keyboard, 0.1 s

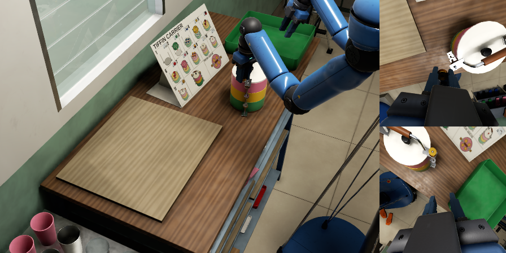R 405 1004 1668, -31 95 5, -37 -17 91, 34. L 207 1052 1412, -4 100 5, 80 0 60, 24. Base. Camera 2122, 0 68 73, 100 0 0

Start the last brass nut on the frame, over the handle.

R> a6 f1 s2 q3 l1 L> d5 f2 w5 k1 x10
